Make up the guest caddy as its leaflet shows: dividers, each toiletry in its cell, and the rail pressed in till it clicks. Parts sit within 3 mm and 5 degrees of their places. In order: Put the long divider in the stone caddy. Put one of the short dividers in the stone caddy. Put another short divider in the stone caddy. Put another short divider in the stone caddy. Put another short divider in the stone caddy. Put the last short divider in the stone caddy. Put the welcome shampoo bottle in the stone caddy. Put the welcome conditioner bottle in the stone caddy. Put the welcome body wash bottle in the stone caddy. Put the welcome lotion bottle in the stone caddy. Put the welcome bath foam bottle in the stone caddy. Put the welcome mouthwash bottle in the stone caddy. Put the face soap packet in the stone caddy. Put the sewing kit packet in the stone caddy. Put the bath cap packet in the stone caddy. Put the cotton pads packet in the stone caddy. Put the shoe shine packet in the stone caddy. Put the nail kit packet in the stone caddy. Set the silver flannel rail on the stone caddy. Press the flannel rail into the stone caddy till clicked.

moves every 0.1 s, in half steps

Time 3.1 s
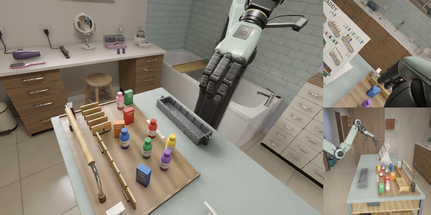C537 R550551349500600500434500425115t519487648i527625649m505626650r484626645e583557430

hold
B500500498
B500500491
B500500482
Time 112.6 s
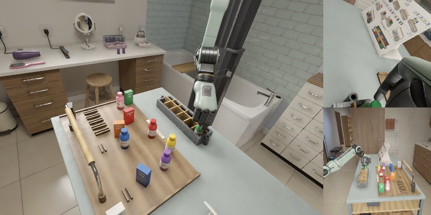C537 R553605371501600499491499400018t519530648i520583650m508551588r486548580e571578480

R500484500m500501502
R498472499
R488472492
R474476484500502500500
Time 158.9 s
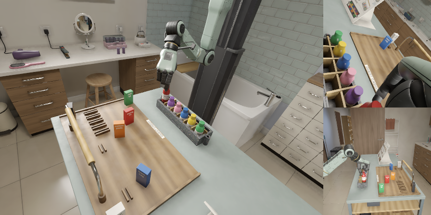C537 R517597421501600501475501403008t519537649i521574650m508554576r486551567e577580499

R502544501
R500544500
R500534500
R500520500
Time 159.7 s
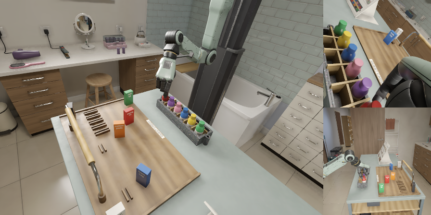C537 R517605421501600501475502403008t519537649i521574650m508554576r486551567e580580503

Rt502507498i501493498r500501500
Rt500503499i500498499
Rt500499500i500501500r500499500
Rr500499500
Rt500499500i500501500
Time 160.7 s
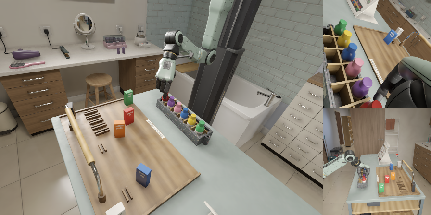C537 R517606421501600502475502403018t519530649i520581650m508553579r486550571e580580503

Rm500499508r500499507
Rm500501505r500499506
Rt501500500m500502504
Rm500500503r500500502
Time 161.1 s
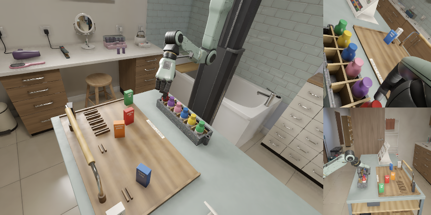C537 R517606421501600502475502403019t519529649i520583650m508553586r486548579e580580503

Rm500500503r500500501
Rr500500501
Rm500500502
R500496500t500501500m500500501
R500484500
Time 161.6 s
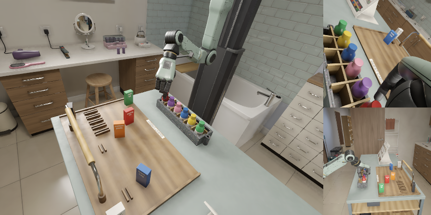C537 R517605421501600502475502403019t520530649i520583650m508552589r486548580e580580503

R499470497
R497464483499498502500
R492460465501494503500
R486456443502490505500
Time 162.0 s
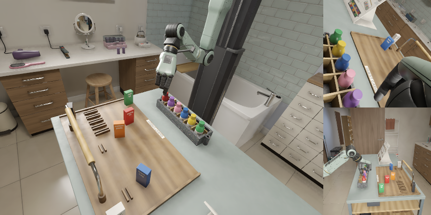C537 R516596416499600502478501403018t520530649i520583650m508552589r486548580e575580498

R481456421501488507500
R479456411502486510500
R482456410501484512500
R482456410499482513500
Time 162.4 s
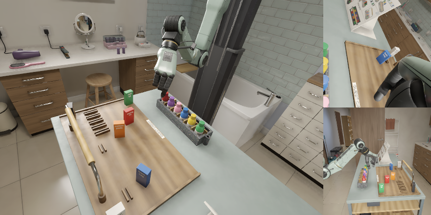C537 R512588399492600503487502401018t520530649i520583650m508552589r486548580e562577482

R481458412499480513500
R481460412499478513500
R480462409498478514500
R480462409497478516500
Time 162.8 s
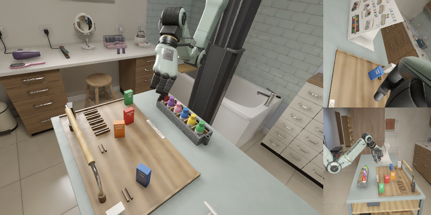C537 R506578376480598500506501400018t520530649i520583650m508552589r486548580e552571465

R481462412497478516500
R479462411495476515500
R479462411495476515500
R481460412493478515500
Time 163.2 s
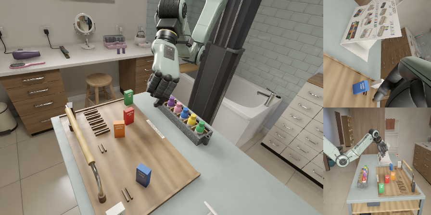C537 R502569355469595494523501403018t520530649i520583650m508552589r486548580e546561450

R481460412493478516500
R480460414493478516500
R480458414492480514500
R480456414492480514500
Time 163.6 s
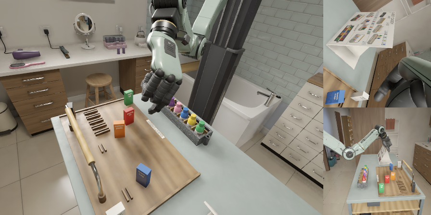C537 R497559335460590484539501408018t520530649i520583650m508552589r486548580e541550437

R480458414492480514500
R480460414492482514500
R480460414491484511500
R481460417491484509500
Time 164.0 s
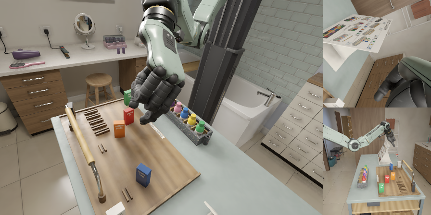C537 R493550315455586474551501414018t520530649i520583650m508552589r486548580e537535425

R481462421491486509500
R482468433492488507500
R484474444495490506500
R484478449496492505500
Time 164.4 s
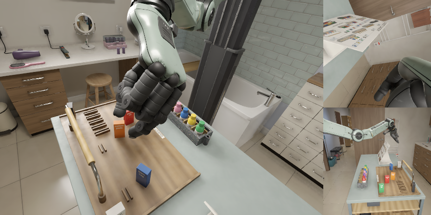C537 R489543300453582468558501419018t520530649i520583650m508552589r486548580e533516415

R488482455494494504500
R488488464
R492494479497498501500
hold
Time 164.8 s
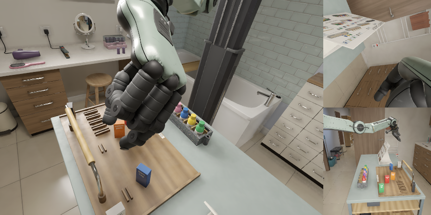C537 R488540293453581465560501420018t520530649i520583650m508552589r486548580e532501411

hold
hold
hold
R498502499
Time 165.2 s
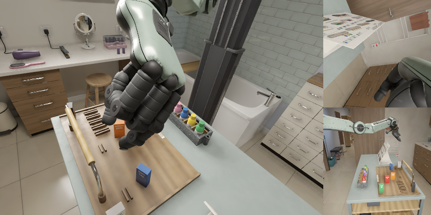C537 R488540293453581465560500420018t520530649i520583650m508552589r486548580e532502411

R498508499e499508502
R500516500e501520503
R499526502e500530500
R500532500e500536500
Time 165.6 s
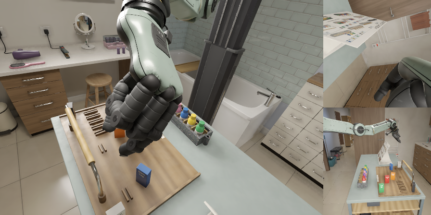C537 R487545293453581465560500420018t520530649i520583650m508552589r486548580e532505411

R500542500e500544500
R500548500e500548500
R500556500e501550503
R500552500e500548500
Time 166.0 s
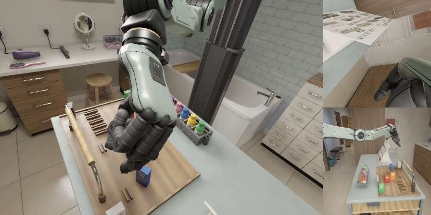C537 R488557293453581465560500420018t520530649i520583650m508552589r486548580e532516411

R500548500e500546500
R500544500e500544500
R500542500e500544500
R500540500e500544500
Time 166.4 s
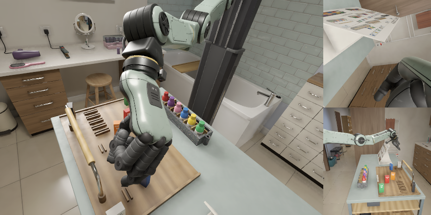C537 R488567293453581465560500420018t520530649i520583650m508552589r486548580e532526411

R500544500e500546500
R500546500e500546500
R500544500e500544500
R500542500e500544500
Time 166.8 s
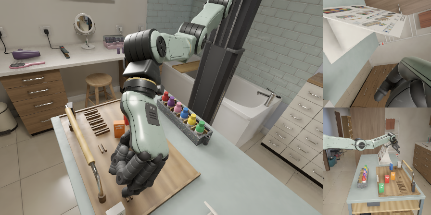C537 R488577293453581465560500420018t520530649i520583650m508552589r486548580e532536411

R499544502e500546500
R499544502e500546500
R500542500e500544500
R500542500e500544500
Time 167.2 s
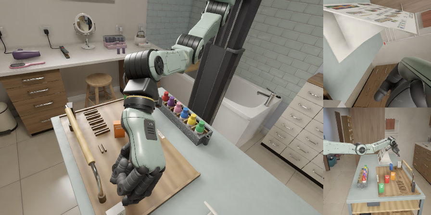C537 R487586293453581465560500420018t520530649i520583650m508552589r486548580e532546411

R500544500e500544500
R500544500e500544500
R500542500e500544500
R500538500e500544500
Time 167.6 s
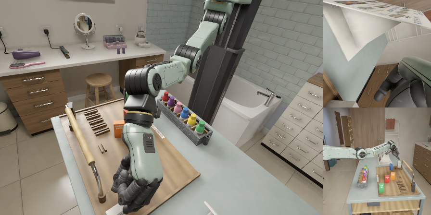C537 R487596293453581465560500420018t520530649i520583650m508552589r486548580e532556411

R500530500e500540500
R500520500e502526501
R500510500e499510502
hold
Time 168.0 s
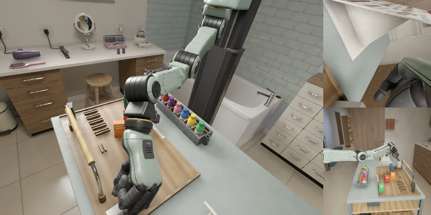C537 R487600293453581465560500420018t520530649i520583650m508552589r486548580e532562411

hold
hold
R498516499
R498528499
R498532499
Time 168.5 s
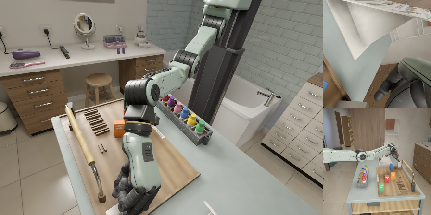C537 R487603293453581465560500420018t520530649i520583650m508552589r486548580e531562411

R500528500
R499520502
R500512500
hold
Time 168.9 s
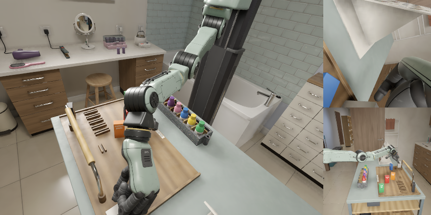C537 R487608293453581465560500420018t520530649i520583650m508552589r486548580e532563411

hold
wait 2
Rt500503500i501497500
Rt500505500i501495500
hold
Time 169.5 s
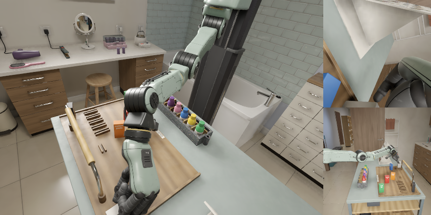C537 R487608293453581465560500420013t520534649i521579650m508552589r486548580e532563411

Rt500504500i500496500
Rt500504500i500496500
Ri500496500
Rt499504500i500495500
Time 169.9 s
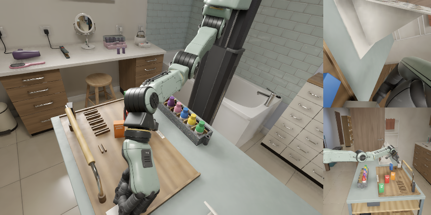C537 R487608293453581465560500420008t520537649i521576650m508552589r486548580e532563411

Rt500502499i500498499
Rt500506498i501495498m500500498r500500498
Rt501509497i501491497m500500496r500500496
Rt501510498
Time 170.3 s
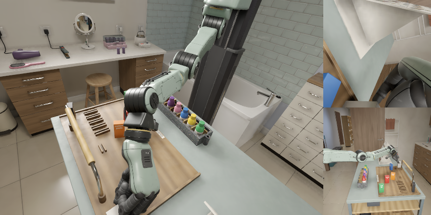C537 R487608293453581465560500420006t520538648i521574650m508552587r486548577e532563411

Rt501509498m500500496r500500496
Rm500500496r500500497
Rm500500496r500500497
Rm500500496r500501497
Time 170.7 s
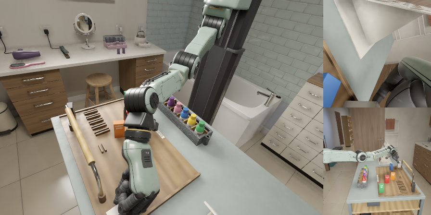C537 R487608293453581465560500420006t520538648i521575650m508553582r486548573e532563411

R500498500
R500492500m500500496r500501497e503500503
R500484500e503492503
R499476502m500501497r500501497e503480503
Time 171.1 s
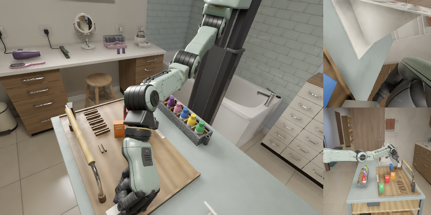C537 R487606293453581465560500420006t520538648i521575650m508553578r486550569e532562411

R500466500e501472503
R500464500e501474503
R500472500500502500500m500501499r500501499e501478503
R500470500e502474501
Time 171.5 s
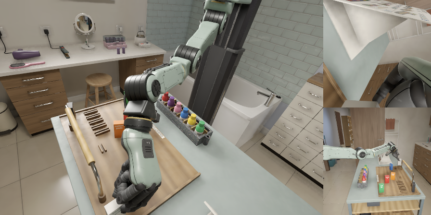C537 R487598293453581465559500420007t520538648i521575650m508554576r486551567e532556411

R502468501e502470501
R500466500e499466502
R500468500e499468502
R500468500e499470502
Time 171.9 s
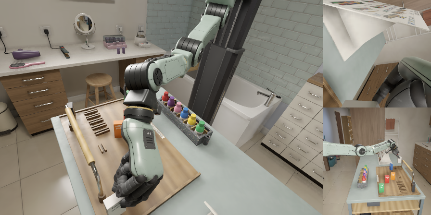C537 R487591293453581465559500419007t520538648i521575650m508554576r486551567e532549411

R500468500e499470502
R500470500e499470502
R499472502e499472502
R499470502e499470502
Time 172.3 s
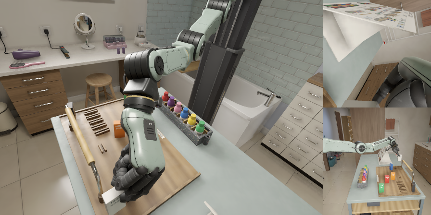C537 R487585293453581465559500420007t520538648i521575650m508554576r486551567e532542411

R500466500e500466500
R500466500e500466500
R502466501e500468500
R502464501e499466502
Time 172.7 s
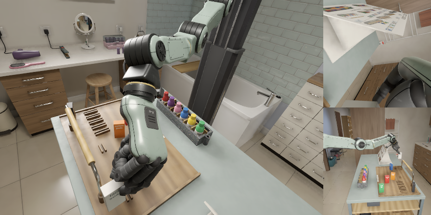C537 R487577293453581465559500419007t520538648i521575650m508554576r486551567e532535411

R500464500e500462500
R500462500e500464500
R500466500e499468502
R500470500e499468502
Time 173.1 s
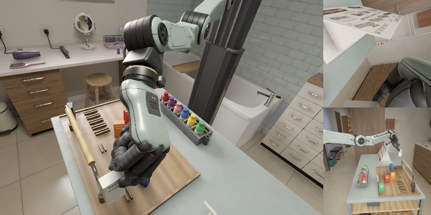C537 R487570293453581465559500419007t520538648i521575650m508554576r486551567e532527411

R500466500e499466502
R500462500e499466502
R499466502e499468502
R499466502e499466502
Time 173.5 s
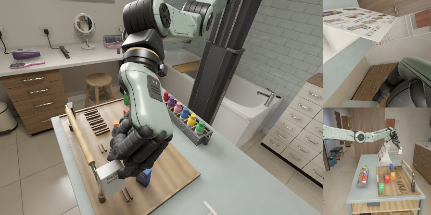C537 R487561293453581465559500419007t520538648i521575650m508554576r486551567e532519411

R500464500e500464500
R500464500e500466500
R500470500e500468500
R500470500e500470500
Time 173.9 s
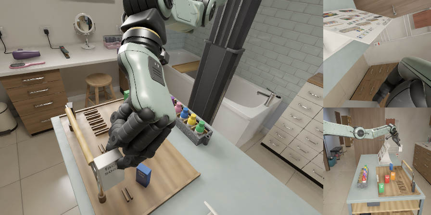C537 R487554293453581465559500419007t520538648i521575650m508554576r486551567e532512411

R500470500e499472502
R500472500e499472502
R500472500e501470503
R502468501e499470502
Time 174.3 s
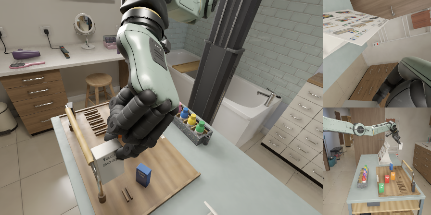C537 R487547293453581465559500419007t520538648i521575650m508554576r486551567e532505411

R502466501e499468502
R500466500e499466502
R499466502e499468502
R499464502e499466502
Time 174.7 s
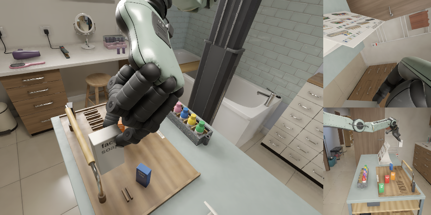C537 R487541293453581465559500420007t520538648i521575650m508554576r486551567e532498411

R500464500e500464500
R500468500e500466500
R500476500e499468502
R500484500e499476502
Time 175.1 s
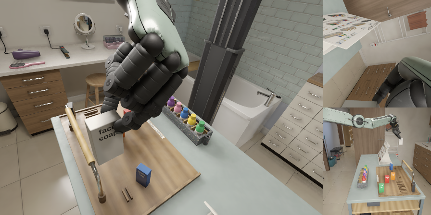C537 R487533293453581465559500419007t520538648i521575650m508554576r486551567e532490411

Re498488504
hold
hold
hold
hold
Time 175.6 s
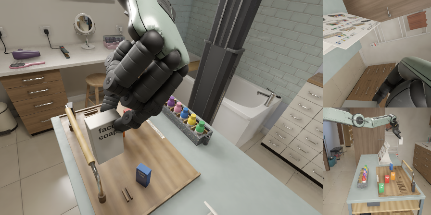C537 R487533293453581465559500420007t520538648i521575650m508554576r486551567e532489411

R511500509500502500500
R519504520500504500500
R524508524499506502500
R531510529499510502500
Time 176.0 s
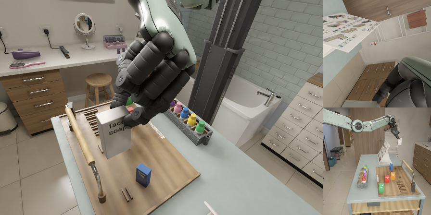C537 R490534296452581466558500418007t520538648i521575650m508554576r486551567e535501414

R535514534500512500500
R536516536500514500500
R541518541500516500500
R553524548502522501500
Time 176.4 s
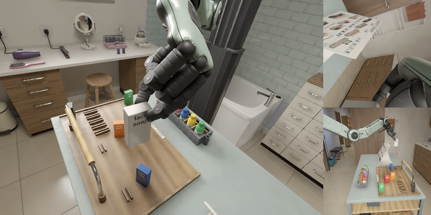C537 R497537303449580470550499413007t520538648i521575650m508554576r486551567e542518420

R559528553502528501500
R566530557502530501500
R570532558502534501500
R569534556502536501500
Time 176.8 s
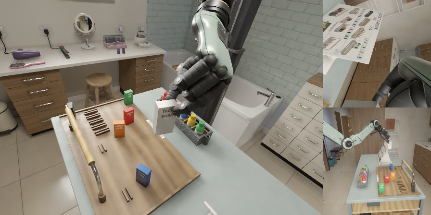C537 R513544318443581483527499404007t520538648i521575650m508554576r486551567e555534429

R566532552501536503500
R564530547501536503500
R565532545502536501500
R563530544502538501500
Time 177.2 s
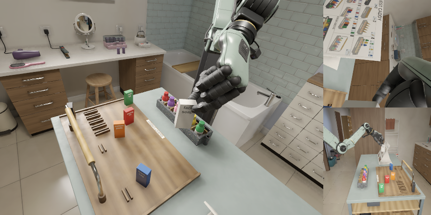C537 R525551328440580497504499400007t520538648i521575650m508554576r486551567e568542436

R562530542502538501500
R562530542502536501500
R561530544501536503500
R560526547501536503500
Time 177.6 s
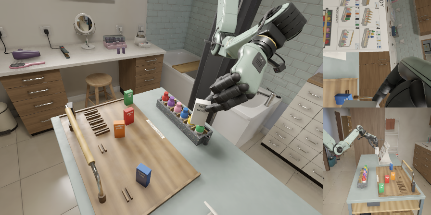C537 R540558340442580515473499404007t520538648i521575650m508554576r486551567e577546440

R558526551502536501500
R556524556502536501500
R552524564502536501500
R547528570502536501500
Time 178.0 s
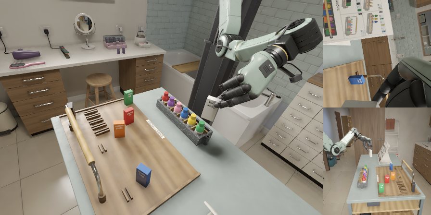C537 R553564353448580530448499415007t520538648i521575650m508554576r486551567e584548443

R542534572502536501500
R535552567503536499500
R527570561503534499500
R518582543504528502500
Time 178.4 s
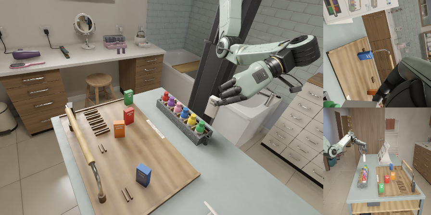C537 R561573367457580541429499429007t520538648i521575650m508554576r486551567e588551449

R509584524502524501500
R504568511501518498500
R500548504501510498500
R499524502t502509498
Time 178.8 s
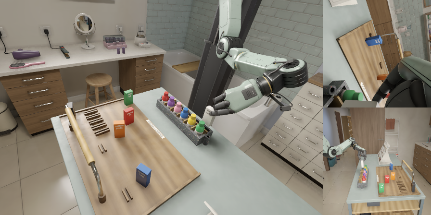C537 R563591372464580549419499442007t520538648i521575650m508554576r486551567e588551449

R499506502500502500500
hold
R500498500
R501500498
